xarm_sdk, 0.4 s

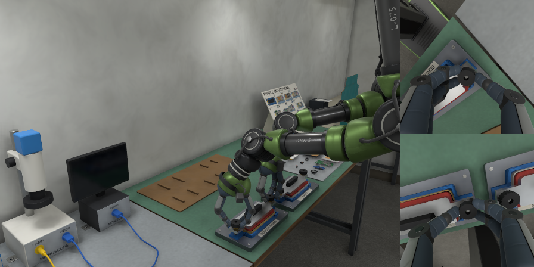R 337 51 63, -2 -5 -100, -14 -99 5, 20, tips 0 -20 145, 12 17 146, -12 18 147. L 334 248 63, -4 -4 -100, 75 66 -5, 20, tips 0 19 145, 12 -18 146, -12 -19 146. Base. Camera -114 897 569, 63 -71 -30, -75 -66 -1
right.set_servo_cartesian([336.8, 51.5, 62.8, 177.2, 0.6, -8.0])
right.set_gripper_position(137)
right.move_thumb(0.0, -20.2, 145.1)
right.move_index(11.5, 16.7, 146.2)
right.move_middle(-11.5, 17.9, 147.0)
left.set_servo_cartesian([333.9, 247.8, 63.2, -176.9, 0.0, 131.5])
left.set_gripper_position(137)
left.move_thumb(0.0, 19.2, 145.5)
left.move_index(11.5, -17.6, 146.1)
left.move_middle(-11.5, -18.9, 146.5)
base.move(0.0, 0.0, 0.0)

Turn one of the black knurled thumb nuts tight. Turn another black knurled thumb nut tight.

right.set_servo_cartesian([336.5, 51.4, 63.2, 177.9, 0.1, -36.6])
right.set_gripper_position(40)
right.move_thumb(0.0, -9.4, 141.3)
right.move_index(11.5, 10.0, 144.2)
right.move_middle(-11.5, 7.2, 143.2)
left.set_servo_cartesian([333.8, 247.3, 63.6, -177.5, 0.1, 102.7])
left.set_gripper_position(37)
left.move_thumb(0.0, 6.6, 141.6)
left.move_index(11.5, -10.0, 144.3)
left.move_middle(-11.5, -11.4, 144.2)
base.move(-0.1, -0.3, 0.0)
